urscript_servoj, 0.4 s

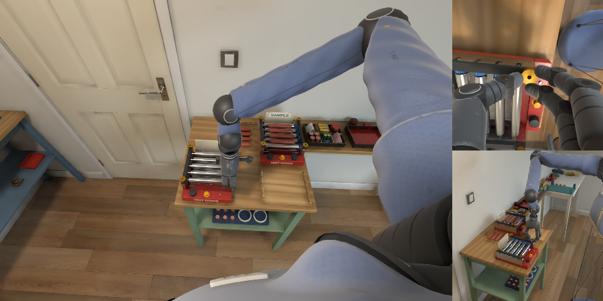R joints 90 41 -118 126 -67 -16 13, 548 -188 122, 1 -1 -100, -94 35 -1, 8, tips 0 -18 175, 15 19 178, -15 6 177. Torso joints 881. Base. Head -19 51. Camera 130 -31 871, 59 -20 -78, -33 -94 0
servoj([1.5736, 0.7069, -2.0527, 2.1930, -1.1778, -0.2848, 0.2223])
rq_move(242)
set_thumb([0.000, -0.018, 0.175])
set_index([0.015, 0.019, 0.178])
set_middle([-0.015, 0.006, 0.177])
set_torso([0.881])
set_base([0.000, 0.000, 0.0000])
set_head([-0.3333, 0.8866])

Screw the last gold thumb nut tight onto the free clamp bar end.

servoj([1.5514, 0.7210, -2.0272, 2.1897, -1.1951, -0.2868, 0.6590])
rq_move(255)
set_thumb([0.000, 0.006, 0.164])
set_index([0.015, -0.003, 0.169])
set_middle([-0.015, -0.008, 0.170])
set_torso([0.883])
set_base([0.000, 0.000, 0.0002])
